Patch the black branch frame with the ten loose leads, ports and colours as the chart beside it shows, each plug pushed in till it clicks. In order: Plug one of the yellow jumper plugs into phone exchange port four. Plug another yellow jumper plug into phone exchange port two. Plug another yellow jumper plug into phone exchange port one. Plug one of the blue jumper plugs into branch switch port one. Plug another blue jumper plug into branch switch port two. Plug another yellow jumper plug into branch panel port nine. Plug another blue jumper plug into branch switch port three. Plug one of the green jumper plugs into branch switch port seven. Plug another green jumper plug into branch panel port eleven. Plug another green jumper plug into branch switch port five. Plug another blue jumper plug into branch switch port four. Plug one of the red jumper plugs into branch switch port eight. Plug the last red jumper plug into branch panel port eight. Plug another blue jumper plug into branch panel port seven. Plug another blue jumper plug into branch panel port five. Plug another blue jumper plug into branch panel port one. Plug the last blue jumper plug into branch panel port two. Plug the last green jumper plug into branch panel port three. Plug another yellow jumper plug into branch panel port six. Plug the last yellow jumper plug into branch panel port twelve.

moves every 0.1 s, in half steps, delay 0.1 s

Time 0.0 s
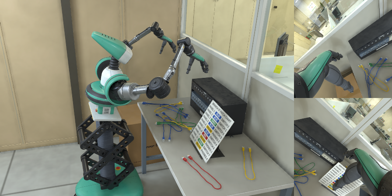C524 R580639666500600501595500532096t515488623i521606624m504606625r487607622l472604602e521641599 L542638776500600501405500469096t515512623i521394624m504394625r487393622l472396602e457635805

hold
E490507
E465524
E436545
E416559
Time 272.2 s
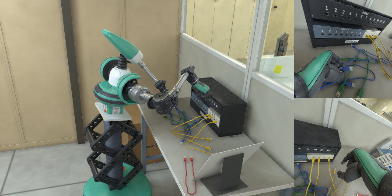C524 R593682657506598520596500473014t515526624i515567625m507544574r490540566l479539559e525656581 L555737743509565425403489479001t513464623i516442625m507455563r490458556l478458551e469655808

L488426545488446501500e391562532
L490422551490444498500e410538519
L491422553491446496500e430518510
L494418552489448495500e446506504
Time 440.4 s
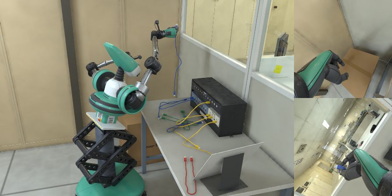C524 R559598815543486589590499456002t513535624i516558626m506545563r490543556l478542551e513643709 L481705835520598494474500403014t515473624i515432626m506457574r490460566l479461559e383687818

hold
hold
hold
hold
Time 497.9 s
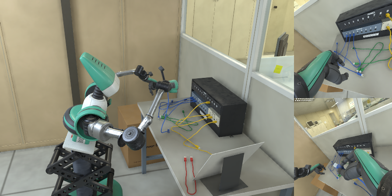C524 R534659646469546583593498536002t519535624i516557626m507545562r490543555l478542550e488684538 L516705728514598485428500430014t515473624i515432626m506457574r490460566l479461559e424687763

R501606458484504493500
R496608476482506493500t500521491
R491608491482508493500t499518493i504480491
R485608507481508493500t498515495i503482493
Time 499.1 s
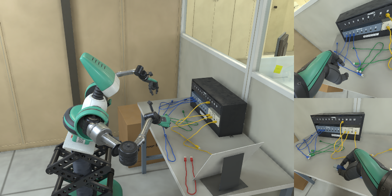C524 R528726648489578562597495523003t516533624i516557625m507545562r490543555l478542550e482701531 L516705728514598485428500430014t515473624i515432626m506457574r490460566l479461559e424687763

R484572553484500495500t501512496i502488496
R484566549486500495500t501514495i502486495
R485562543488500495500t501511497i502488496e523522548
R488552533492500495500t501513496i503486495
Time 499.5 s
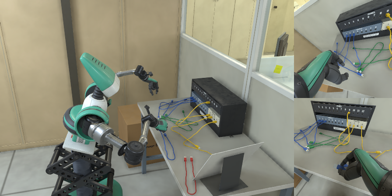C524 R525741659492584554597495523003t516534624i516558626m507545562r490543555l478542550e488707541 L516705728514598485428500430014t515473624i515432626m506457574r490460566l479461559e424687763

R492540523494500498500t500509497i502489496
R495528512t500510497
R500516504
Ri501490497
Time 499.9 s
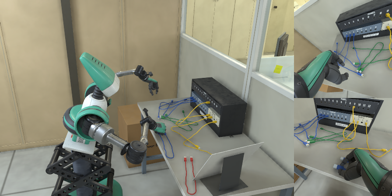C524 R524749663493586550597494524003t515533624i516557625m507545562r490543555l478542550e490711547 L516705728514598485428500430014t515473624i515432626m506457574r490460566l479461559e424687763

hold
hold
R498504500
R498508500t501508498i501492497
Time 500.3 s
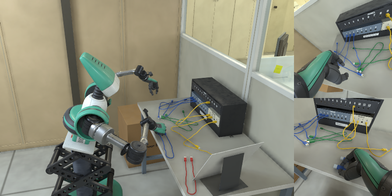C524 R524750663493586550597494524003t515533624i516558626m507545562r490543555l478542550e490711547 L516705728514598485428500430014t515473624i515432626m506457574r490460566l479461559e424687763

Rt500503499i500497499
R500504500t500499500i500501500
Rt500498500i500501500
Rt500497500i500501500
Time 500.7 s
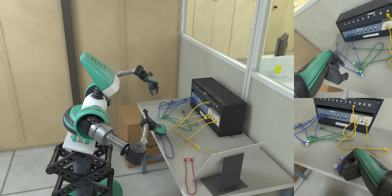C524 R524750663493586551597494524004t516533624i516559626m507545562r490543555l478542550e490712547 L516705728514598485428500430014t515473624i515432626m506457574r490460566l479461559e424687763

Rt500496500i500502499
Rt499493500i499507499m500500502r500499502l500499501
Rt499490501i499509499l500499503
Rt498489501i499506500m500499505r500499505l501498506
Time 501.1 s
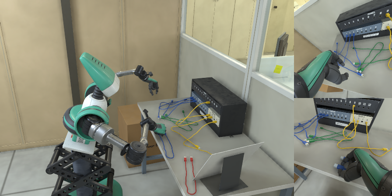C524 R524750663493586551597494524009t516531623i515564625m507545563r490542556l478541551e490712547 L516705728514598485428500430014t515473624i515432626m506457574r490460566l479461559e424687763

Rt498489501m500498508r500499504l500500504
Rt498490501m500499505r500499507l500500502
Ri500499500l500500502
R498500496t497493501m500500502r500499504
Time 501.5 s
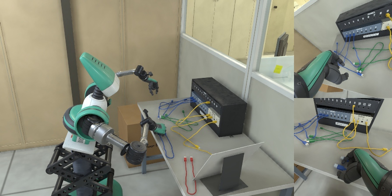C524 R524750663493586551597494523017t516524624i515568625m507543570r490541563l478540556e490712547 L516705728514598485428500430014t515473624i515432626m506457574r490460566l479461559e424687763

R501480484t497494501m500499503
R504456472l500500502
R505438466t499503500m499500502
R502442468t501507500l501499502
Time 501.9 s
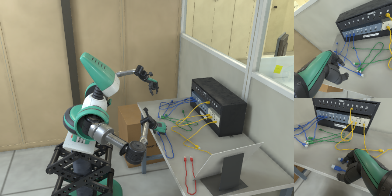C524 R524745659493586551597494523022t514518625i515568625m507543573r490540566l478540558e489709544 L516705728514598485428500430014t515473624i515432626m506457574r490460566l479461559e424687763

R504462478t501508500
Rt501505500m500501501
hold
hold
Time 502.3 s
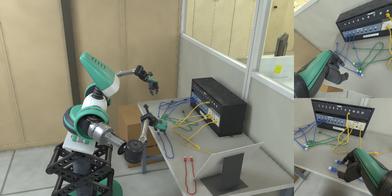C524 R525738655493586550597494524015t515526625i515568625m506543574r490540566l479539560e488705540 L516705728514598485428500430014t515473624i515432626m506457574r490460566l479461559e424687763

R500492496
R501486492
R501478488
R501474486
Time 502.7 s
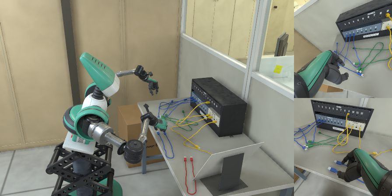C524 R525736654493586551597494523015t515526625i515568625m506543574r490540566l479539560e488704540 L516705728514598485428500430014t515473624i515432626m506457574r490460566l479461559e424687763

R501476486
R501480488
hold
hold
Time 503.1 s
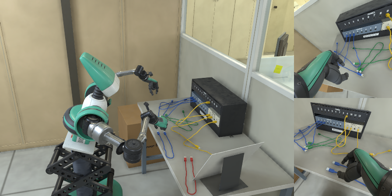C524 R525732652493586551597494524015t515526625i515568625m506543574r490540566l479539560e487702538 L516705728514598485428500430014t515473624i515432626m506457574r490460566l479461559e424687763

hold
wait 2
B501501506
B504502517
B507503530
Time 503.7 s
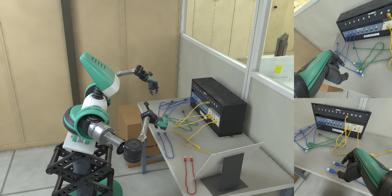C524 R525732653492586551597494525015t515526625i515568625m506543574r490540566l479539560e487702538 L515705729515598485429500430014t515473624i515432626m506457574r490460566l479461559e423687764

B510505542
B512507553
B515508563
B516509571
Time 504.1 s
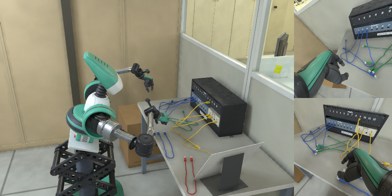C524 R526732672486586549593494537015t515526625i515568625m506543574r490540566l479539560e501702551 L506705746516598487439500421014t515473624i515432626m506457574r490460566l479461559e412687768

B517510576
B518510579
B518510581
B518510581
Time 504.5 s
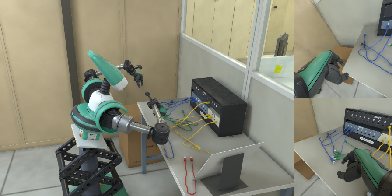C524 R521732703475586545582494557015t515526625i515568625m506543574r490540566l479539560e523702579 L485705772519598491458500409014t515473624i515432626m506457574r490460566l479461559e390687772

B517510578
B517509573
B515508565
B513507556
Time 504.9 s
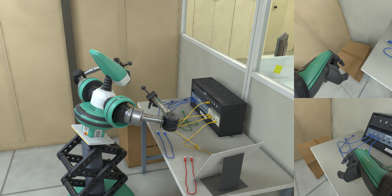C524 R509732733466586538568494573015t515526625i515568625m506543574r490540566l479539560e539702612 L460705792521598495478500402014t515473624i515432626m506457574r490460566l479461559e366687771

B510506546
B508504534
B505502521
hold
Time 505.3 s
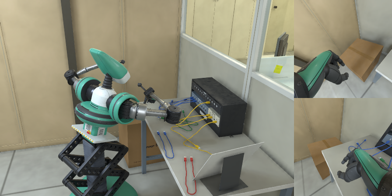C524 R500732748462586534559494581015t515526625i515568625m506543574r490540566l479539560e545702634 L444705800521598497490500400014t515473624i515432626m506457574r490460566l479461559e351687768

hold
hold
hold
hold
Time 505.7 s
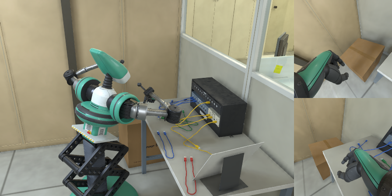C524 R500732748462586534558494581015t515526625i515568625m506543574r490540566l479539560e545702637 L443705800521598498491500400014t515473624i515432626m506457574r490460566l479461559e350687767

R516500496500506500500
R535500493501514501500
R565502486503524503500
R590504480504534504500
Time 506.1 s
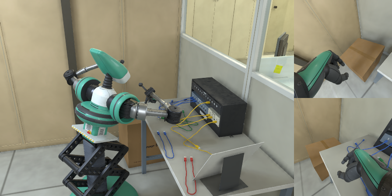C524 R504732748463586537563494577015t515526625i515568625m506543574r490540566l479539560e545702635 L443705800521598498491500400014t515473624i515432626m506457574r490460566l479461559e350687767

R615506473506544506500
R630504469507550507500
R636506466507552507500
R637506464507552504500
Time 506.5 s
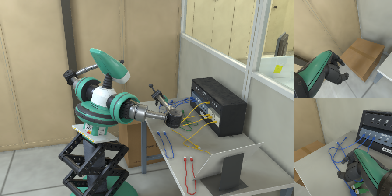C524 R529733742473582550585495553015t515526625i515568625m506543574r490540566l479539560e545702624 L443705800521598498491500400014t515473624i515432626m506457574r490460566l479461559e350687767

R636506460507552504500
R633506460508550503500e494494469
R619510466507546501500
R600514476506538500500
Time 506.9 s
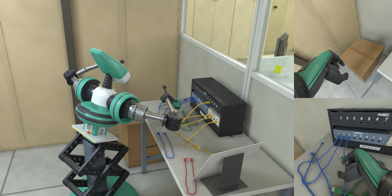C524 R558735735491579561598496520014t515526625i515567625m506543574r490540566l479539560e544702615 L443705800521598498491500400014t515473624i515432626m506457574r490460566l479461559e350687767

R574522489504528501500
R548524503503520500500
R524522510
R507516513
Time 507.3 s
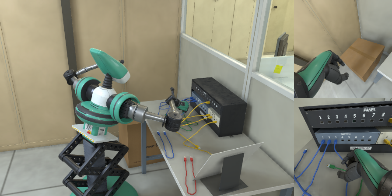C524 R572739733502577564600497501014t515526625i515567625m506543574r490540566l479539560e543704616 L443705800521598498491500400014t515473624i515432626m506457574r490460566l479461559e350687767

Ri500501501
hold
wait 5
R500498503
Ri500501499
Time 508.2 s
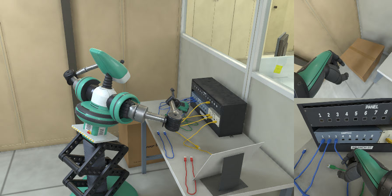C524 R573740735502577564600496501014t515526625i515567626m506544574r490540566l479539560e544705618 L443705800521598498491500400014t515473624i515432626m506457574r490460566l479461559e350687767

hold
hold
hold
R500490497
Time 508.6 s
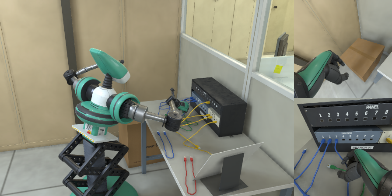C524 R573740735502577564600496501014t515526625i515567625m506544574r490540566l479539560e544705618 L443705800521598498491500400014t515473624i515432626m506457574r490460566l479461559e350687767

R500480494
R499464487
R497456480i499502501
R500464466
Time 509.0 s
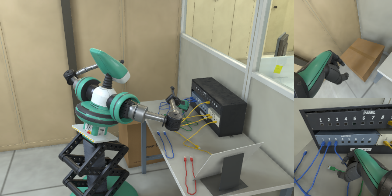C524 R572735733502577564600496501014t515526625i515567625m506544574r490540566l479539560e544703617 L443705800521598498491500400014t515473624i515432626m506457574r490460566l479461559e350687767

R503478455501498501500
R510502453i500499500
R514526463500498500500
R514546483
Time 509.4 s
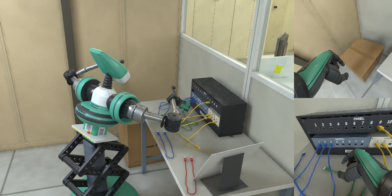C524 R574733725502576565600497501015t515526625i515568626m506544574r490540566l479539560e542700609 L443705800521598498491500400014t515473624i515432626m506457574r490460566l479461559e350687767

R513550499500498500500
R507540507
R501524507
R499512504
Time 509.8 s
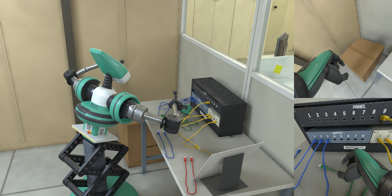C524 R576742724501576565600497503015t515526624i515568626m506544574r490540566l479539560e541702607 L443705800521598498491500400014t515473624i515432626m506457574r490460566l479461559e350687767

hold
hold
hold
R500506506
R499512516
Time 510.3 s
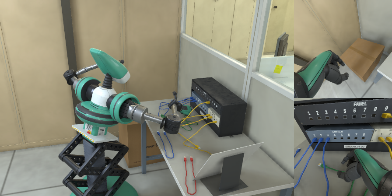C524 R576743725501576565600496503015t515526624i515568626m506544574r490540566l479539560e541703608 L443705800521598498491500400014t515473624i515432626m506457574r490460566l479461559e350687767

R499520530
R500522540
R500516548e510510549
R497506554
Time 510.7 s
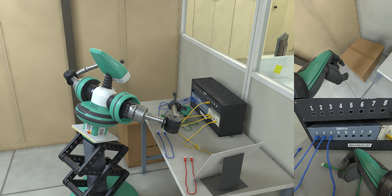C524 R576747731501577564600497503015t515526624i515568626m506544574r490540566l479539560e542706613 L443705800521598498491500400014t515473624i515432626m506457574r490460566l479461559e350687767

R497498557
R499498555t500503500i500496500
R500504545499500499500t500505500i500494500
R500512534t500505500i500494500
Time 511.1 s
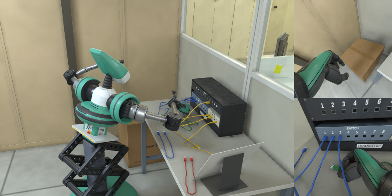C524 R576747743501577564600497503013t515527625i515566626m506544574r490540566l479539560e544708624 L443705800521598498491500400014t515473624i515432626m506457574r490460566l479461559e350687767

R500516520t500505500i501493500
R499514510t500505500i501494500
R499508501t500505500i501493500
R500506500t500501499i500497499
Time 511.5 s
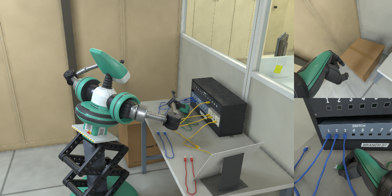C524 R575750747501577564600496503004t515533625i516559626m506544574r490540566l479539560e544710630 L443705800521598498491500400014t515473624i515432626m506457574r490460566l479461559e350687767

Rt501511497i502487496m500500499r500501499l500500499
R500506500t502521493i504478491m500500497r500500497l500500497
Rt502527490i505473488
Rm500500497r500500497l501500497
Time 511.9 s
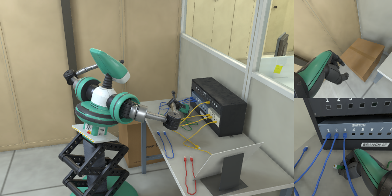C524 R576751747501577564600496503001t516534624i518557626m506544572r491540564l479539558e544710630 L443705800521598498491500400014t515473624i515432626m506457574r490460566l479461559e350687767

R500504500m500500497r500500497l501501497
Rm500500497
R499504499m500500497r500500497l500500498
R499504493500504500500m500500497r499500497l500500498
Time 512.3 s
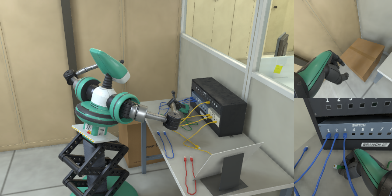C524 R575750747501577564600496503001t516535624i516557626m506544569r491540561l479540554e544710630 L443705800521598498491500400014t515473624i515432626m506457574r490460566l479461559e350687767

R499502484500506500500
R500498469497508500500m500500497r500501498l500501498
R500494455497510500500
R500492441500510500500
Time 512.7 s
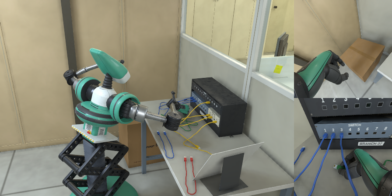C524 R575750743504577563600496498001t515535625i516557626m506544565r490540558l479540552e544710628 L443705800521598498491500400014t515473624i515432626m506457574r490460566l479461559e350687767

R497488432501508499500m500501498r499501499l500501499
R496478434503504500500
R493464442503500500500
R490446453504492501500r500502499
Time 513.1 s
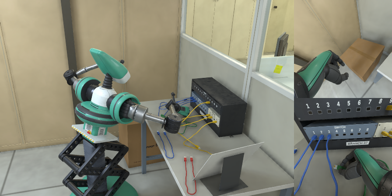C524 R575747729507576564600496493001t514535624i516557626m506545563r490541556l478541551e543707616 L443705800521598498491500400014t515473624i515432626m506457574r490460566l479461559e350687767

R484430465507486501500
R476418476510484501500
R466416486510482501500
R452420494507482501500
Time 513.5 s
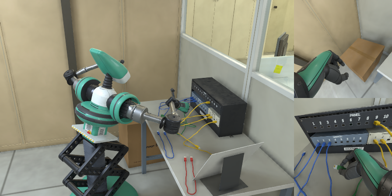C524 R571732723501573569600496502001t514535624i516557626m506545563r490543556l478541551e541701604 L443705800521598498491500400014t515473624i515432626m506457574r490460566l479461559e350687767

R438424500507482501500
R425430504506482500500
R415434509504484501500
R414436513504486501500
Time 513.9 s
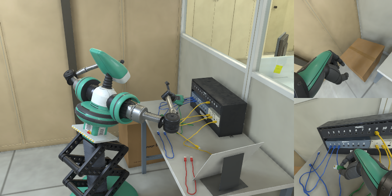C524 R557717723492569572599496514001t514535624i516557626m506545563r490543556l478541551e539696600 L443705800521598498491500400014t515473624i515432626m506457574r490460566l479461559e350687767

R415440520507488501500e510486521
R417442527508492503500
R418444531511496503500
R421446534513498504500
